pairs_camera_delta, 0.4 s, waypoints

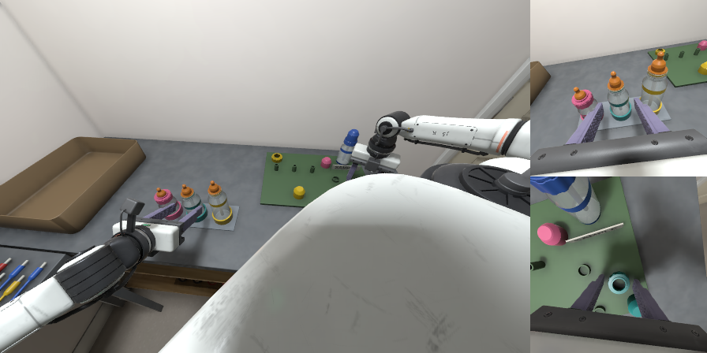R 346 41 662, 0 70 71, 87 36 -35, 66. L -235 97 519, 9 -18 98, 99 8 -8, 72. Base. Head -47 45. Camera 528, 0 -70 -71

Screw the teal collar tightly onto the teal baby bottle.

R: grip=-22 | base forward=+0 left=+0 turn_left=+0.0 | head pan=+0.1 tilt=+0.0
